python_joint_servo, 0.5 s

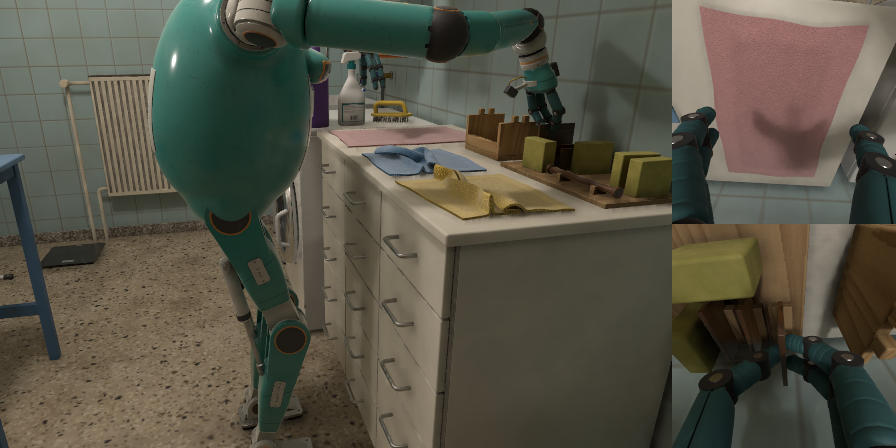R joints 78 44 -56 65 64 -76 -53, 673 -236 959, 40 -2 -92, 4 100 -1, 1, tips 0 -10 145, 12 8 146, -12 8 146. L joints 72 80 -50 122 92 -93 -31, 400 272 1030, 14 0 -99, 0 100 0, 126, tips 0 75 145, 12 -74 147, -12 -74 147. Torso joints 487. Base. Camera -105 -1234 1133, 23 91 -34, 97 -25 -1
right.servo_j([1.363, 0.773, -0.983, 1.126, 1.117, -1.327, -0.926])
right.gripper.move(0.001)
right.move_thumb(0.000, -0.010, 0.145)
right.move_index(0.012, 0.008, 0.146)
right.move_middle(-0.012, 0.008, 0.146)
left.servo_j([1.259, 1.392, -0.865, 2.130, 1.611, -1.620, -0.533])
left.gripper.move(0.126)
left.move_thumb(0.000, 0.075, 0.145)
left.move_index(0.012, -0.074, 0.147)
left.move_middle(-0.012, -0.074, 0.147)
torso.move(0.487)
base.move(0.000, 0.000, 0.000)

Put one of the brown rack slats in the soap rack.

right.servo_j([1.446, 0.804, -0.959, 1.214, 1.153, -1.452, -0.868])
right.gripper.move(0.000)
right.move_thumb(0.000, 0.002, 0.140)
right.move_index(0.012, -0.001, 0.143)
right.move_middle(-0.012, -0.002, 0.142)
